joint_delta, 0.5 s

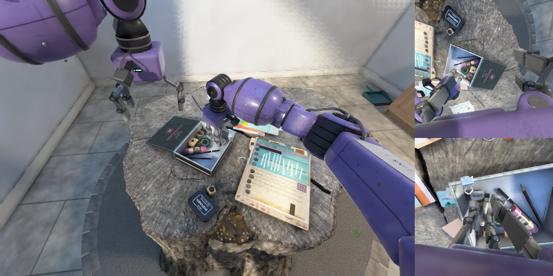R joints 96 45 -53 74 65 -90 14, 712 -95 588, 0 -1 -100, -53 85 -1, 20. L joints 124 67 -68 104 97 -97 66, 612 100 834, 0 0 -100, 0 100 0, 128. Torso joints 204. Head -6 49. Camera 244 -8 1122, 66 -7 -75, -10 -99 0

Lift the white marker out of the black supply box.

R492493495489496516467501 L500500500501500500501500 E500500
